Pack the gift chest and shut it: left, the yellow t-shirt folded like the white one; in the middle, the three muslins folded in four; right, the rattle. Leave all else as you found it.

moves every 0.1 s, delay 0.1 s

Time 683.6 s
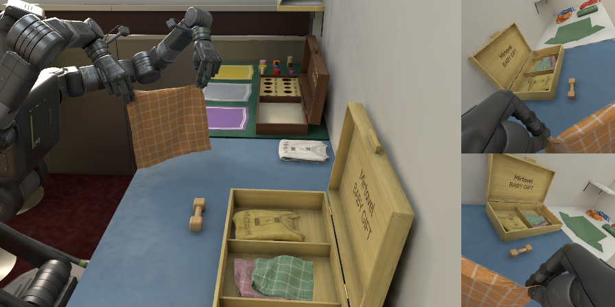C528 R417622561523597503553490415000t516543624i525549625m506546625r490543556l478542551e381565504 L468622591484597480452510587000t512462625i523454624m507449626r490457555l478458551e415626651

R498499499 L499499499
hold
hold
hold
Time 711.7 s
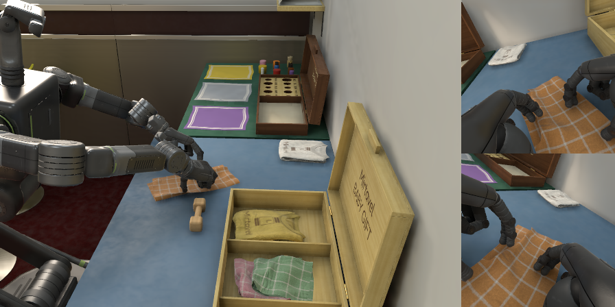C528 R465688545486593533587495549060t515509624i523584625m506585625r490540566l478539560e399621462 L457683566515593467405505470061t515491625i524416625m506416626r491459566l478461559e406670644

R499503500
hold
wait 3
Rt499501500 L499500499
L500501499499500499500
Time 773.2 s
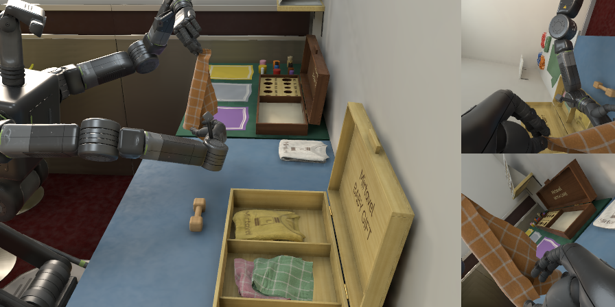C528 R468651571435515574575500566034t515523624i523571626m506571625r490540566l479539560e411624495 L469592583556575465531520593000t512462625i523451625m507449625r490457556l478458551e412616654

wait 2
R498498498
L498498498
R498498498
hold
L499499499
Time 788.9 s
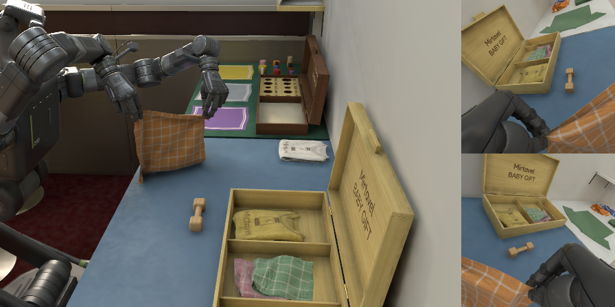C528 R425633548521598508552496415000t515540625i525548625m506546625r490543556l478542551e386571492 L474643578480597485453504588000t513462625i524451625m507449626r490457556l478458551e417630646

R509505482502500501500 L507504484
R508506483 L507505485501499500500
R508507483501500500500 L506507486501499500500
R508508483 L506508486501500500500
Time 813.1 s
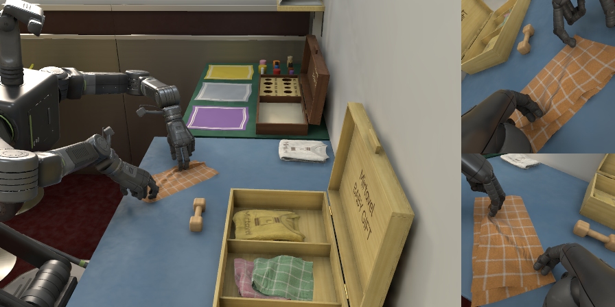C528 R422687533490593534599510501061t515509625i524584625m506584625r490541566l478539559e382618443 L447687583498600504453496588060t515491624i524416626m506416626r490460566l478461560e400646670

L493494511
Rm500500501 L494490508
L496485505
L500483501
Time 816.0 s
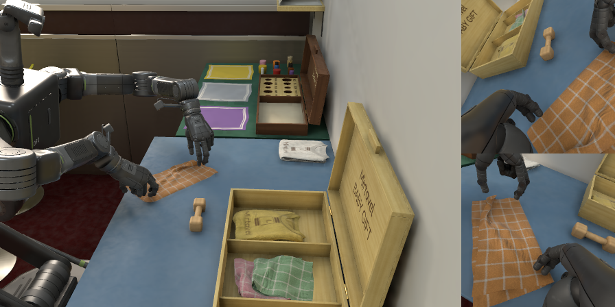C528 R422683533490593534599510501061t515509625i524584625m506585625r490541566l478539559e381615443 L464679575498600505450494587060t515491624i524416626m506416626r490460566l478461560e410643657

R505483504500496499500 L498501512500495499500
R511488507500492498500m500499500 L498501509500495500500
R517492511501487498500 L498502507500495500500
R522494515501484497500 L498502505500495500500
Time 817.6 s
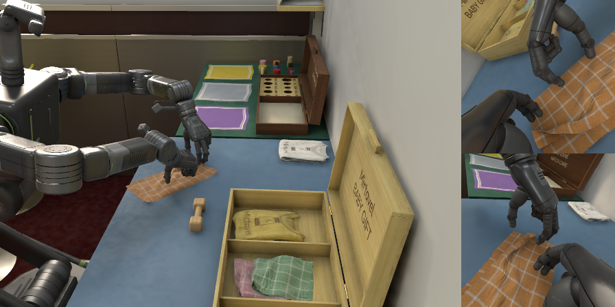C528 R452685553479594528573496569061t515509625i524584625m506584625r490541566l478539559e399625461 L462683583497600504441495580060t515491624i524416626m506416626r490460566l478461560e405644664

R503502502500497499500e502516503 L498499500
hold
hold
hold
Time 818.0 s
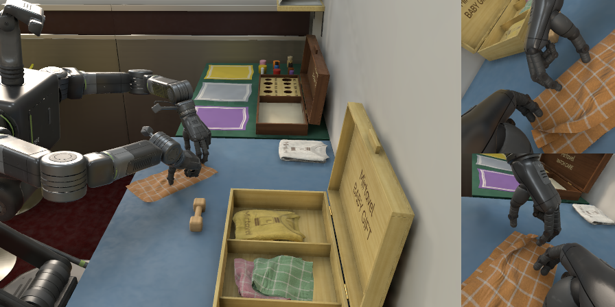C528 R453685554479594528571495570061t515509625i524584625m506584625r490541566l478539559e399629461 L462683584497600504441495580060t515491624i524416626m506416626r490460566l478461560e405644665

hold
hold
L499498499
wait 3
R499500500
R499501500
R499502500
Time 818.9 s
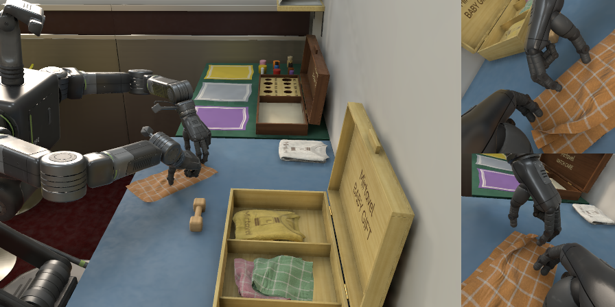C528 R453686554479594528571495570061t515509625i524584625m506584625r490541566l478539559e399629461 L462683583497600504441495580060t515491624i524416626m506416626r490460566l478461560e405644664

R499503499
R499503499e500508500
R499503500e500509500
R499502500
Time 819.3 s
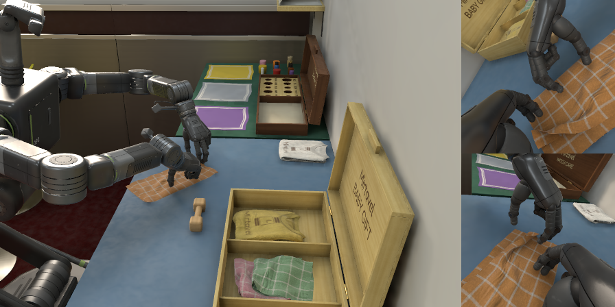C528 R453687554479594528571495570061t515509625i524584625m506584625r490541566l478539559e399632461 L462683583497600504441495580060t515491624i524416626m506416626r490460566l478461560e405644664

R499502500
R499502500
R498503499e499507499
hold
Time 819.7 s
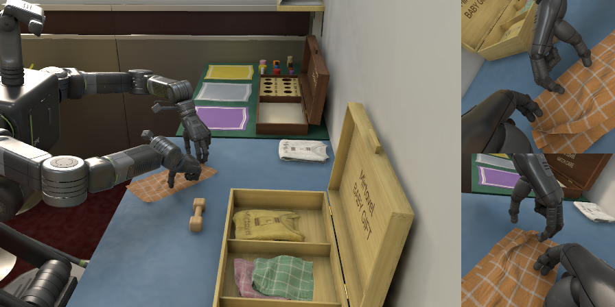C528 R453688554479594528571495570061t515509625i524584625m506584625r490541566l478539559e399632461 L462683583497600504441495580060t515491624i524416626m506416626r490460566l478461560e405644664

hold
R499499500
Rt499500499
hold
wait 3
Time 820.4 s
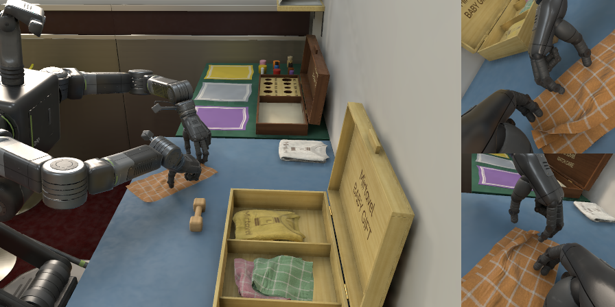C528 R453689554479594528571495570060t515509624i524584625m506584625r490541566l478539559e399634461 L462683583497600504441495580060t515491624i524416626m506416626r490460566l478461560e405644664

L500501499
L500504499
R499500500 L500507499
L500508500500499500500
L498506504
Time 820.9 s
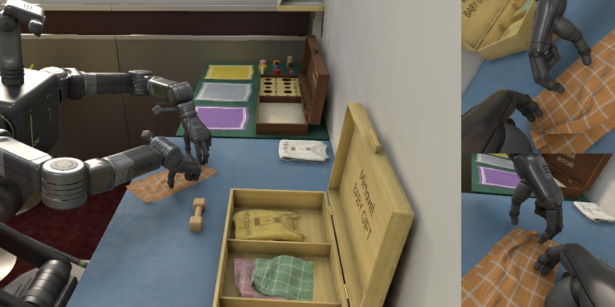C528 R453689554479594528571495570060t515509624i524584625m506584625r490541566l478539559e399634461 L462685583497600504441495580060t515491624i524416626m506416626r490460566l478461560e405645664

Rt500500501 L494503509
L492501512
L491500512
L490499511
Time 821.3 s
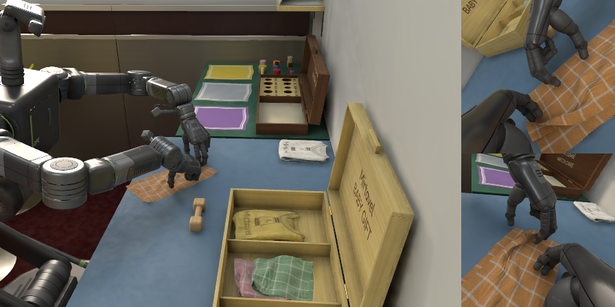C528 R453688554479594528571495570060t515509625i524584625m506584625r490541566l478539559e399634461 L460687587497600504440495580060t515491624i524416626m506416626r490460566l478461560e402646668

L490499512
L489499511
Rt500499500 L489498511
L489498511
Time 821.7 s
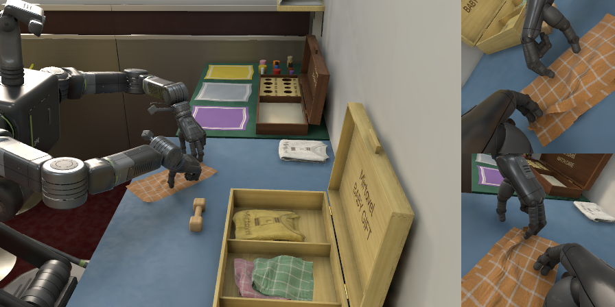C528 R453688554479594528571495570060t515509625i524584625m506584625r490541566l478539559e399634461 L456687592497600504440495580060t515491624i524416626m506416626r490460566l478461560e398646673

L488499511
L488499511
L488499510
L488498509
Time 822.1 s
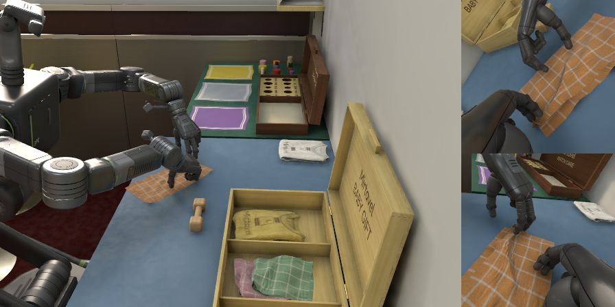C528 R453688554479594528571495570060t515509625i524584625m506584625r490541566l478539559e399634461 L451687597498600504440495580060t515491624i524416626m506416626r490460566l478461560e393645678

L489497508
L491493508
L492489507
Rt499499499 L493486504
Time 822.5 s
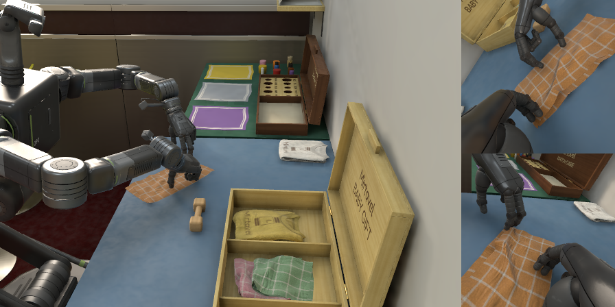C528 R453688554479594528571495570060t515509625i524584625m506584625r490541566l478539559e399634461 L447686600497600504440495580060t515491624i524416626m506416626r490460566l478461560e389643681

L493486501499498501500
L493487498498496501500
L493487497498494501500
L494487494497492502500
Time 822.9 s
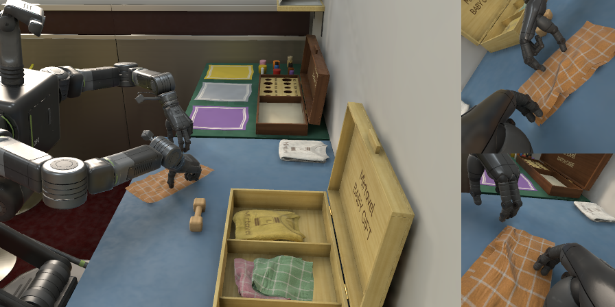C528 R453689554479594528571495570061t515509624i524584625m506584625r490541566l478539559e399634461 L445681601497600503438496578060t515491624i524416626m506416626r490460566l478461560e388642682

L494487492496490502500
Rm500501500 L495488491496489502500
Rt500500501 L495490491497490502500e503494499
L497493492498492502500e504496498
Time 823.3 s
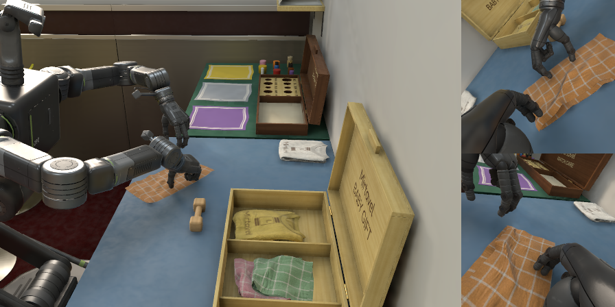C528 R453689554479594528571495570061t515509624i524584625m506584625r490541566l478539559e399634461 L442676597494600496426498568060t515491624i524416626m506416626r490460566l478461560e389640682

L498495494498494501500
L498497496
hold
hold
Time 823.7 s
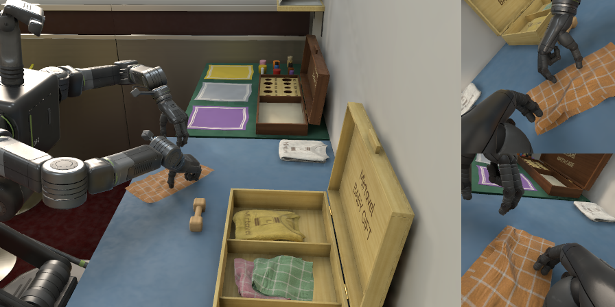C528 R453688554479594528571495570060t515509625i524584625m506585625r490541566l478539559e399634461 L442674595493600494422498562060t515491624i524416626m506416626r490460566l478461560e389640682

hold
L499499499499499501500
L499499499499496501500
L499499499498493501500
L498498498497492501500
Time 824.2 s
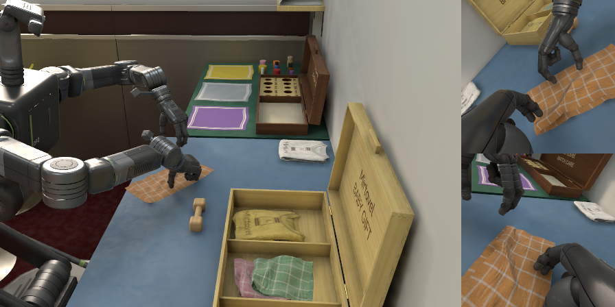C528 R453688554479594528571496570060t515509625i524584625m506585625r490541566l478539559e399634461 L442674595492599492420498560060t515491624i524416626m506416626r490460566l478461560e389640682

L498498497496490501500
L498499496495487501500
L498500495495486501500
L497499495495486501500
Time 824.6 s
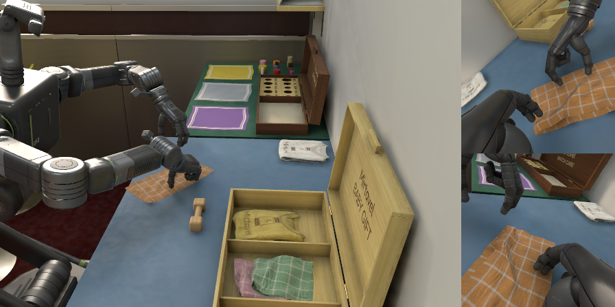C528 R453688554479594528571496570060t515509625i524584625m506585625r490541566l478539559e399634461 L441674594492598484411500546060t515491624i524416626m506416626r490460566l478461560e389641682

L497499494495487501500
L496499494495486501500
Rt499499499 L496499494496486500500
L497499493496486500500
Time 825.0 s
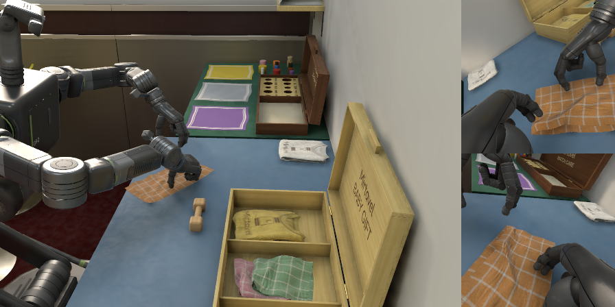C528 R453688554479594528571496570060t515509625i524584625m506585625r490541566l478539559e399634461 L440674591495597476404502527060t515491624i524416626m506416626r490460566l478461560e389643681

L497499493496487501500
L496500493496487501500
Rm500499500 L496500492496486500500
L496500492496486499500e509503491
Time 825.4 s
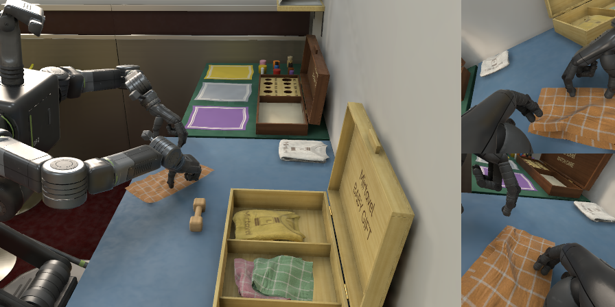C528 R453689554479594528571495570061t515509624i524584625m506585625r490541566l478539559e399634461 L440674589499595470400502510060t515491624i524416626m506416626r490460566l478461560e391644679

R499499499t499500501 L495500492496486499500
R499498499m500500501 L494500491496486499500
R499497499 L494501490497486499500
R499497500 L495501490497486498500
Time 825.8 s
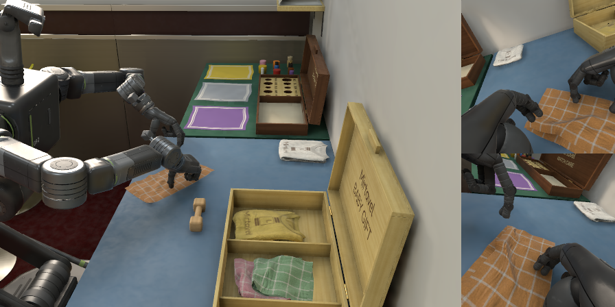C528 R453688554479594528571495570060t515509625i524584625m507585626r490541566l478539559e399633461 L438675585508593464401503486060t515491624i524416626m506416626r490460566l478461560e396648674

R499497500t501500500 L495502489497486498500
R499496500m500500499 L495502488498486498500
R499496500 L495503486499486499500
R499496500 L496504483499486499500
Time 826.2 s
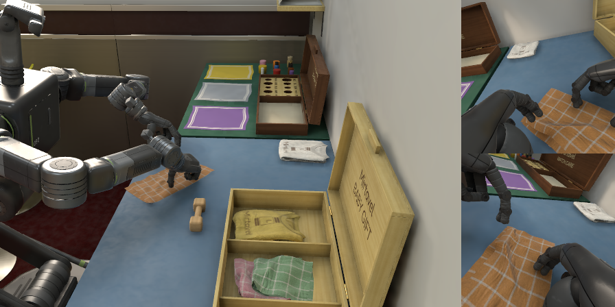C528 R453688554479594528571495570060t515509625i524584625m506584625r490541566l478539559e399633461 L437676580518591464406505466060t515491624i524416626m506416626r490460566l478461560e403652664

R498497501501501500500 L499508477500485500500e523510456
R496497502501502501500 L502512472501484501500e525505450
L503516477502488501500e518499463
R497499501 L502517487502494500500e507501480
